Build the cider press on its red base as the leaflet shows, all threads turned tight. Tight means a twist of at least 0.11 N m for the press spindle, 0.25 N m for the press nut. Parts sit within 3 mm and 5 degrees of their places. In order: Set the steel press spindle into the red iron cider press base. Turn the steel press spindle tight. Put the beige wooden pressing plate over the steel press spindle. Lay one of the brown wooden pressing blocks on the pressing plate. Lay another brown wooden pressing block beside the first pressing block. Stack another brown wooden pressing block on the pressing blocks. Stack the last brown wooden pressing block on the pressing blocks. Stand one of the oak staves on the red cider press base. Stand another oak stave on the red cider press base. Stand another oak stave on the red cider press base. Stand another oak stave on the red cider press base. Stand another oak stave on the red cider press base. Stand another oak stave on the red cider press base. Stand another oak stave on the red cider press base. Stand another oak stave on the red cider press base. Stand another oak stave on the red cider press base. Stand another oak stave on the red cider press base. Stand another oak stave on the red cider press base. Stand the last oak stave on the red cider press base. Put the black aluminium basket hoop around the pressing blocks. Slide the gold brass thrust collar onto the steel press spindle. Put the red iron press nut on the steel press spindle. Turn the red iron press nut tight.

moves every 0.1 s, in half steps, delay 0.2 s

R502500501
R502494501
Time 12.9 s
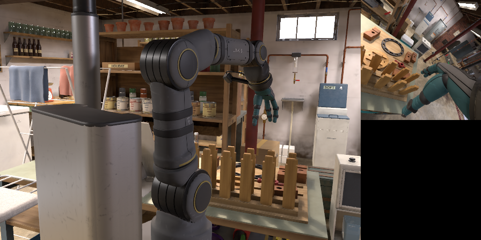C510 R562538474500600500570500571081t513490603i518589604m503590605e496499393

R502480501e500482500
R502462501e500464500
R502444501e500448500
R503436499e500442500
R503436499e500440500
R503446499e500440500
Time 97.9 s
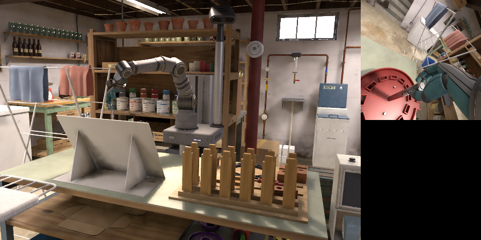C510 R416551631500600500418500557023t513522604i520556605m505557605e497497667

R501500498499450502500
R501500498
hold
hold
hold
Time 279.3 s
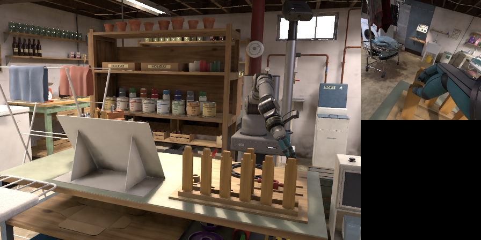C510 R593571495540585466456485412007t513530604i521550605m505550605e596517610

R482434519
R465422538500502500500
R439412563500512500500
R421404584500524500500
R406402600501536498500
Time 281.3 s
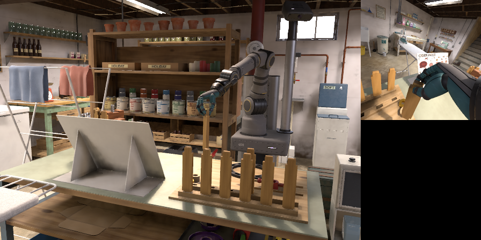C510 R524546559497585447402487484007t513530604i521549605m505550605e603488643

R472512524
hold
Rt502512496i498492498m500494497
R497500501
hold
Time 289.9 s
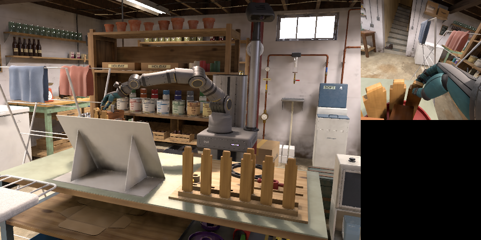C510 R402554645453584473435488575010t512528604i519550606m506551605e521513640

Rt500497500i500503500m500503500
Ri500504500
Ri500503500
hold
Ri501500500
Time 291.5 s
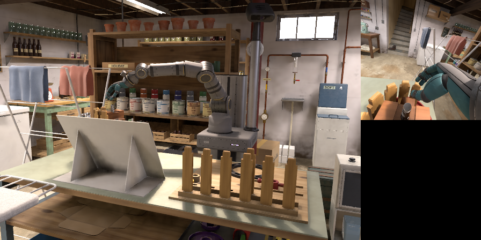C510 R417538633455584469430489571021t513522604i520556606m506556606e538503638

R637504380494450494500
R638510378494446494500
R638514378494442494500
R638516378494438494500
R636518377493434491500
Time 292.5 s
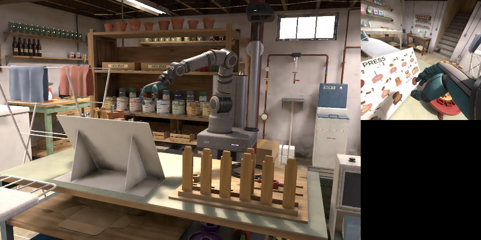C510 R472541584498582442400499501021t513522604i520556606m506556606e559487661

R635520374490426492500
R635522374489426494500
R635526374489428494500
R635528374489430494500
R635532374490432492500
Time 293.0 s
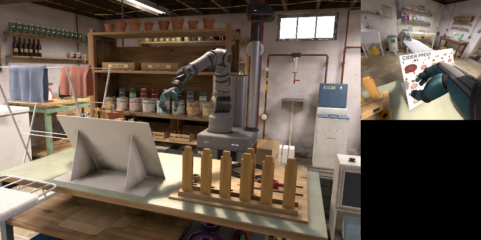C510 R499545560529578445411502455021t513522604i520556606m506556606e554488659

R635534374490434492500e490542411
R636536373490438492500
R636538373490440492500
R636540373492446493500
R634542376492450493500
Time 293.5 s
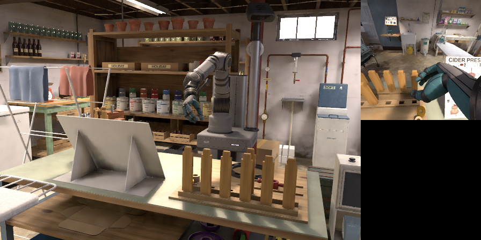C510 R524551539552574458435502424021t513522604i520556606m506556606e552495643

R630542381493458495500
R623540389495468496500
R607534405495480496500
R593530421497488497500
R569522440
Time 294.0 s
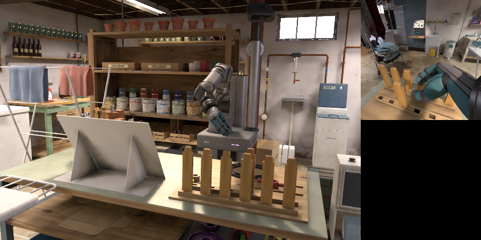C510 R549558517564572473460501408021t513522604i520556606m506556606e553512626

R550516456
R529510474
hold
hold
hold
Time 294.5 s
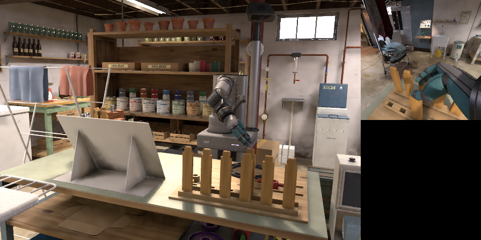C510 R561562507566571475463501407021t513522604i520556606m506556606e554522620

R500498500
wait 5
R497498503
hold
hold
hold
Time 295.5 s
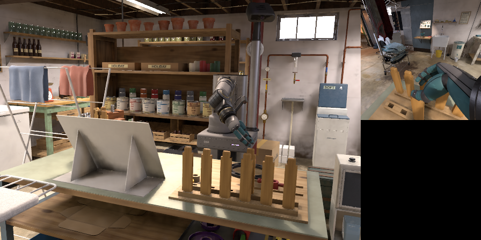C510 R561562507566571474463500407021t513522604i520556606m506556606e555522620

hold
R499512504
R499526508500502500500
R499538508
R500542506t500503500i500496500m500496500
R499540504t500505500i500494500m500494500
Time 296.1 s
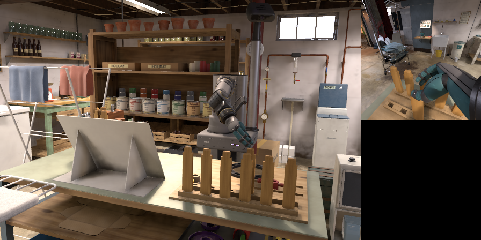C510 R561564507566571474463500407021t513522604i520556606m506556606e555521620

R497534503i500494500m500494500
R497522501t500504500i500494500m500494500
Rt500504500i500494500m500494500
Rt500499500i500493500
Rt500505498i499497498m499498498
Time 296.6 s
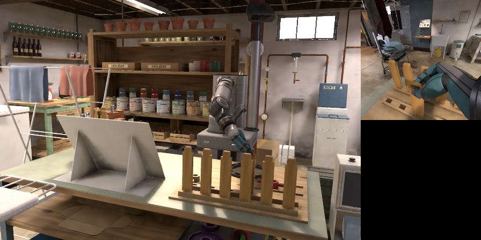C510 R561571508566571474462500407010t513527605i520549606m506549606e554522620

Rt500511496i499496497m499496497
Rt501517495i498496497m499495497
Rt501515495
Ri498494498
R497496501t501513496m500494497
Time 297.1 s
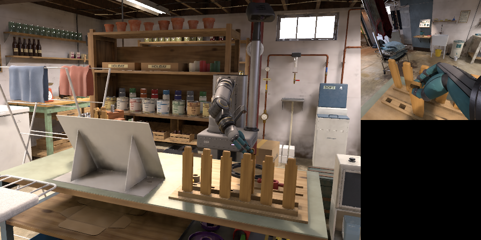C510 R561571508566571474462500407007t513528604i520548605m505548605e554523620

R497478501
R494456506
R476438519501506498500e508460520
R453430536501512496500
R421422559507522492500
R396416577511530487500
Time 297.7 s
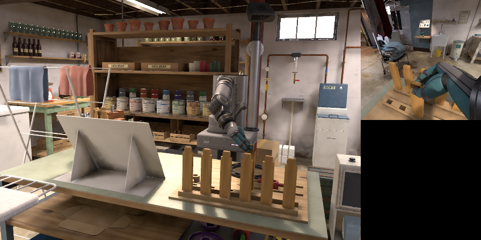C510 R558564510565570472460501408007t513528604i519548605m506548605e555518622

R378412590517540483500
R369412597519546482500
R365414602522554480500
R362420605525560479500
R359426608525566477500
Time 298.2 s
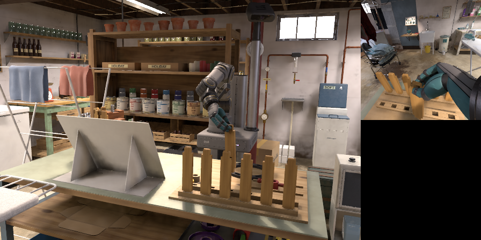C510 R539549523564567464442512419007t513528604i519548605m506548605e554502635

R359434608525572477500e511462551
R359442608525578479500
R361452607524584481500
R366462605523588485500
R370470602521590489500
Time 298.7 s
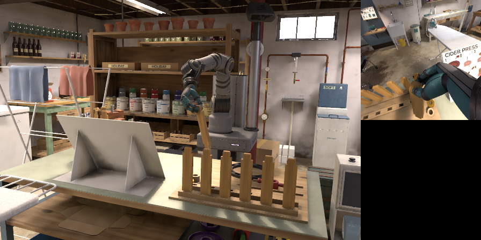C510 R512536543554566447417533456007t513528604i519548605m506548605e555494645

R373478599517590493500
R375486597516590497500
R378494596516590504500e520520469
R379500594516590508500t500513495e518532451
R379508592514590514500
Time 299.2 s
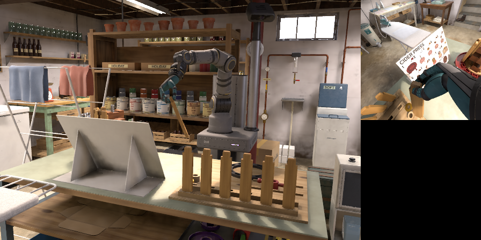C510 R487532562523570432410541513007t513528604i519548605m506548605e558493646

R378512590515590518500
R377520592515588524500
R373528592517586530500
R370536595519582535500
R365542596521578537500
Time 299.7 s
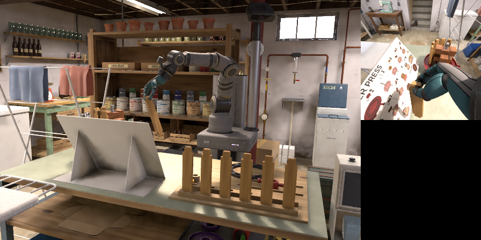C510 R459535582472576442433528569007t512528604i519548605m506548605e558503633

R369546593521568537500
R374548588521558535500
R391544578518542526500
R408540565517530519500
R429530549513518511500
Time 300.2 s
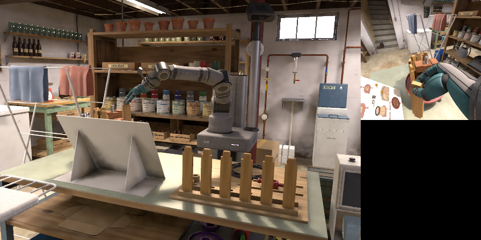C510 R436542598437572470464508593007t512528604i519548605m506548605e545521622

R448524537508512507500
R468514523505506504500
hold
hold
hold
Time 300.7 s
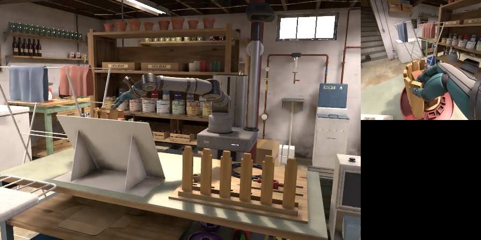C510 R424548607430569483475498597007t512528604i519548605m506548605e536527622

Rt501512496
hold
hold
hold
hold
R503500499
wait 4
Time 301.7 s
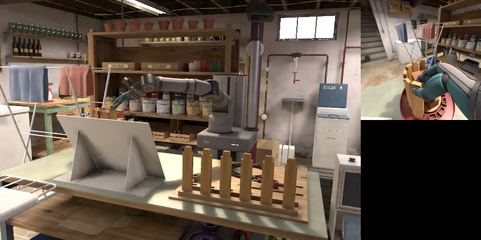C510 R424548607430569483475498597007t512528604i519548605m506548605e536527622

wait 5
R498500510499502497500
R496500518499502496500
R496502522499504496500
R495502519499502496500
R498502512499502497500
R497504508
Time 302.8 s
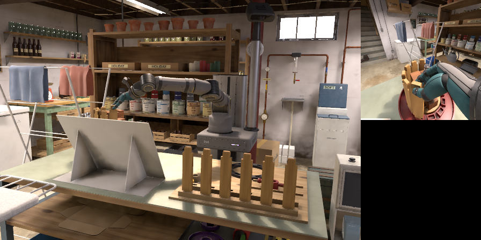C510 R423548609431570484476499597007t512528604i519548605m506548605e536526622

R499506504
R499508502
R500512500
R500514500
R500512500
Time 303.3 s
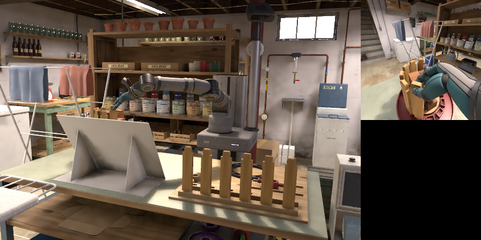C510 R423549611431571484476500597007t512528604i519548605m506548605e536526622

hold
hold
hold
hold
R500510500
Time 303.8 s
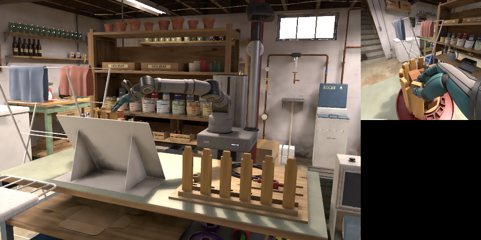C510 R423551611431571484476500597007t512528604i519548605m506548605e536527622

R500520500t501509498i500495498m499495498
R500524500t500503499i500498499m500498499
R500522500t500499500i500501500m500501500
Ri499502500m500502500
R499508502t500499500i499502500m500502500
Rt500498500i500503500m500502500
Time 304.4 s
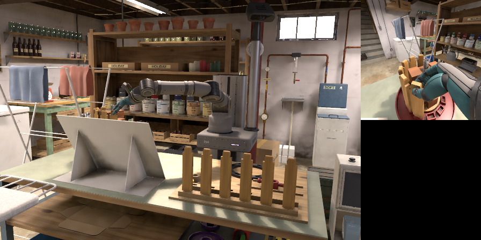C510 R423555611431571484476500597011t512526604i520549606m506550606e536528621

R500502500t500497500i500503500m500503500
Ri500504500m500504500
R500500500t501500500i500503500
Ri501502500
Rt501500500
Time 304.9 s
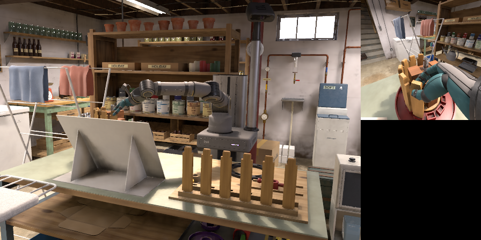C510 R423555611431571484476500597018t513524604i519554605m506554606e537528621

R500496500
R500478500
R501458498t500497501i500503500m500503500
R507448488
R515448469t500498500i500502500m500502500
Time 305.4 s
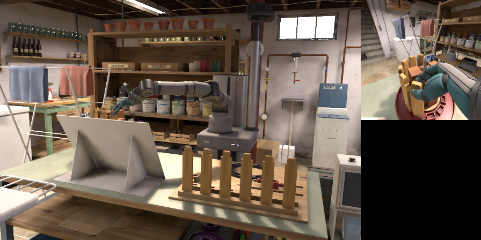C510 R423552610431571484476500597021t513523605i520556605m506556606e536527621

R534454436502496501500
R550460403502492501500
R565466373503480503500
R576474355505466504500
R581480346506452506500
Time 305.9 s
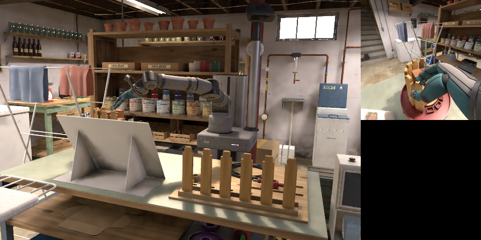C510 R430544598432571482473499596023t513522604i520557605m506557606e537526622

R586482344508442507500e564504481
R589484347509434510500e574500482
R591486348511428510500e577494492
R596488354510422512500
R599490357512418513500
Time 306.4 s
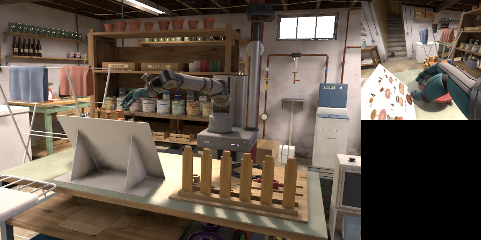C510 R446541568439569461440491580023t513522604i520557605m506557606e549526619

R602492365512414513500
R604494372512412513500
R605498381512412513500
R606502389512412513500
R608506395512412513500
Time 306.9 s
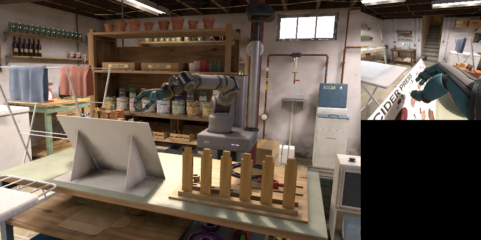C510 R469540538465570437407479529023t513522604i520557605m506557606e561521621

R611512400512412513500
R616520404512412513500
R620528409512412513500
R628536412510412512500
R635540415510412512500
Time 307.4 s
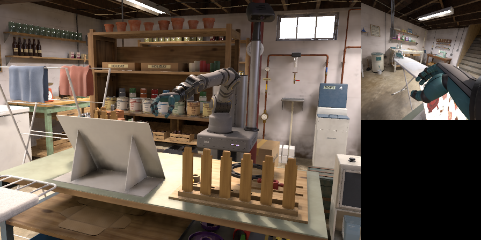C510 R492545519497575434409471471023t513522604i520557605m506557606e558512626

R644542420509416512500
R646542425507422509500
R643542435506432506500
R632544441504446506500
R615542452503462503500
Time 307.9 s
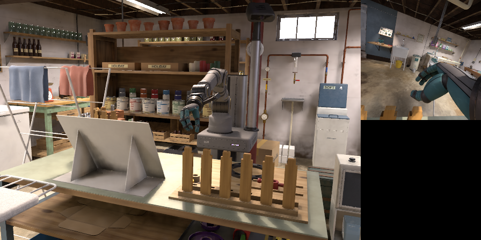C510 R518553505522580443435469431023t513522604i520557605m506557606e544514626

R598538463502476501500
R575530474
R556522482
R531514490
R517506495500500500500
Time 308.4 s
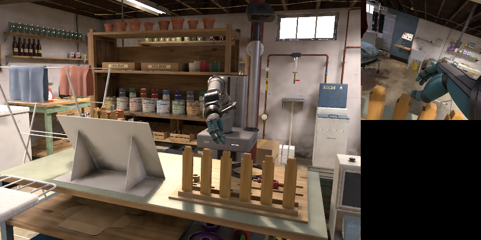C510 R538561498530581449449469420023t513522604i520557605m506557606e546522621

hold
hold
hold
hold
hold
hold
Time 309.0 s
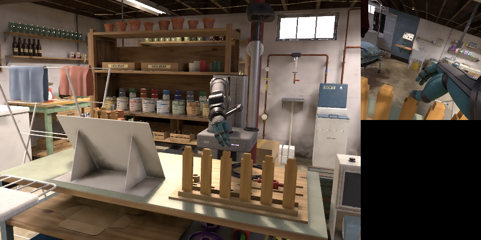C510 R539561498530581449449469420023t513522604i520557605m506557606e548523620

hold
R497498501
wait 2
R499514502
R499528504500502500500
R501542504
R499544502t500503500i500497500m500496500
R499542502t500505500i500495500m500494500
R497536501i500495500m500494500
R499524502t500504500i500494500m500494500
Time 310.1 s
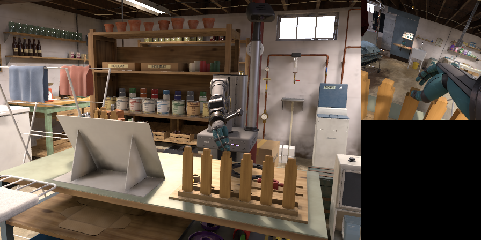C510 R539568498529581449448469420018t513524604i520555606m506554606e547524620

R499514502t500504500i500494500m500494500
Ri500494500m500494499
Rt500501500i500498500m500498499
Rt500507498i499497498m499497498
Rt500512496i498495497m499495497
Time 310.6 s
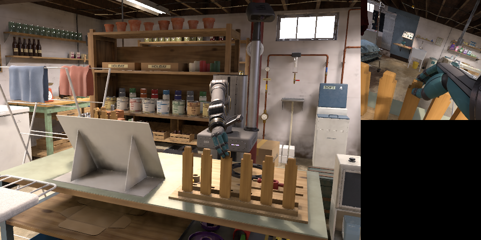C510 R539571498529581449448469421010t513526605i521549606m506549606e547525619

Rt500514495i498494497m499493497
Ri499492498
R498496499m500492497
R497478501
R498460506i498492497
R497448526504500499500
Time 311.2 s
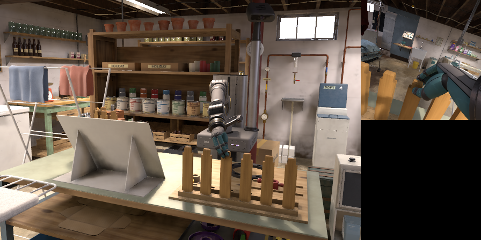C510 R539571498529581449448469420008t513528604i521549606m506548606e547525619

R492450552511502498500
R474454589520506499500
R455458620527510497500
R431462639533514497500t502514496i499495498m499494497
R409466646536518496500
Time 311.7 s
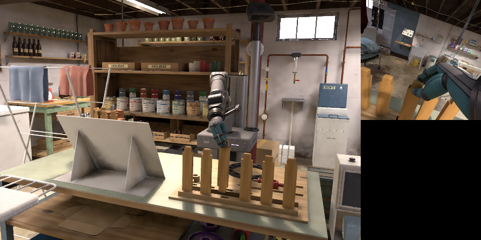C510 R536562511529585456445477420008t513528604i520548605m506548606e547511627

R394472647533528491500
R386476646530538487500
R381480646526550482500
R381480646524556481500
R379482646520562480500
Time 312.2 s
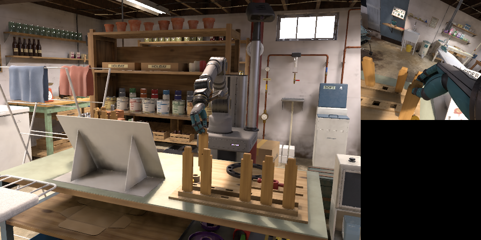C510 R515557539527591467428497431008t513528605i520548605m505547605e547496643

R381482646518566479500
R382482649516572480500
R384482649516576480500
R386480650513578481500
R388480651510580484500
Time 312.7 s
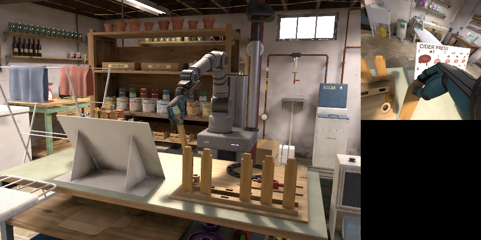C510 R493554567524591465406514470008t513528605i520548605m505547605e549489655

R391480654509584486500
R393480655508586490500t500514495
R397480656507586492500
R399480655506588496500
R401480656504588499500
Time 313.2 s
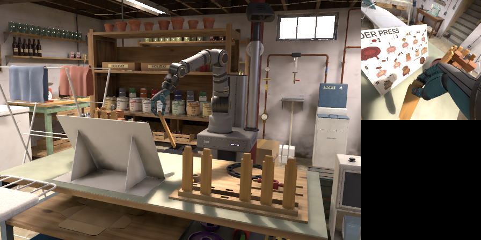C510 R474550593513591460404522518008t513528604i520548605m505548605e549487663

R403480656505588504500
R403478656506588506500
R403478656507586511500
R402480654510586514500
R399484650515584518500
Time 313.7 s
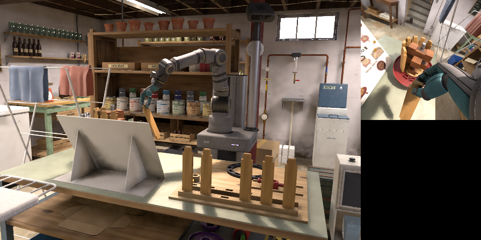C510 R453546626486592462433519572008t513528604i520548605m505548605e548487664

R391488643522580523500
R381494629527572527500
R370500600530560530500
R365508568530544528500
R373516535527526525500
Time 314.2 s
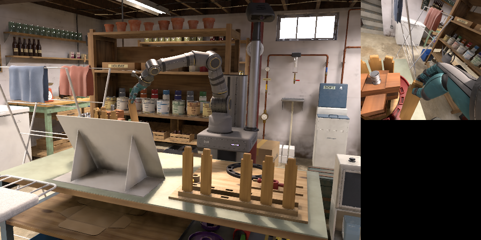C510 R431545652460591488473500596008t513528604i520548605m505548605e537494651

R387520512522512521500
R411518498517504517500
R434514493512500513500
R460510492
hold
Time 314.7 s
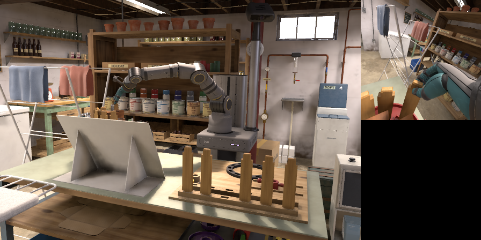C510 R413547655450586503482486597008t513528604i520548605m505548605e520510643

hold
hold
R498498499
hold
hold
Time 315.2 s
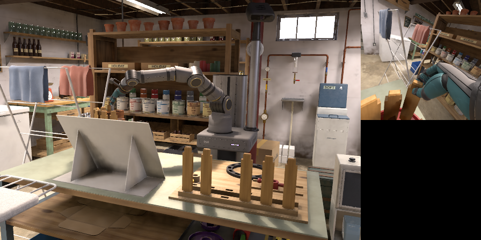C510 R410548654448585504482484597008t513528604i520548605m505548605e518512643

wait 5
R505500491502500501500
R510500484506498502500
R511502483
R510500484506498502500
R506502489
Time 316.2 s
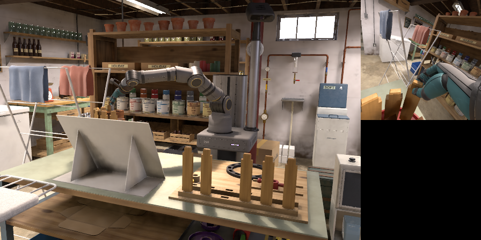C510 R411548652447585506482482597008t513528604i520548605m505548605e519512641

R502504494
R501506496
R500508500
R500512500
R500514500
